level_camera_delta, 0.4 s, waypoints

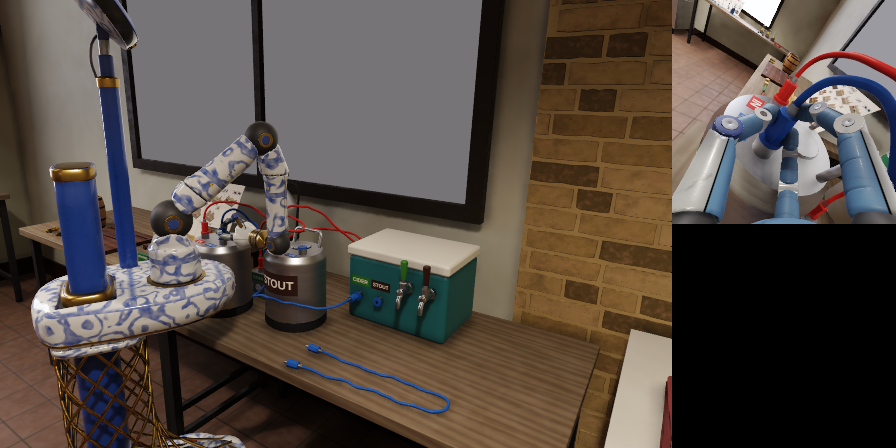R -379 447 1532, -81 2 58, 58 -3 81, 21, tips 0 -15 150, 17 12 147, -13 16 147. Base. Camera 752, 0 26 96, 100 -1 0

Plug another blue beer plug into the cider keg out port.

R500509500493500505486t500509496i497496499m506472490 B500500500
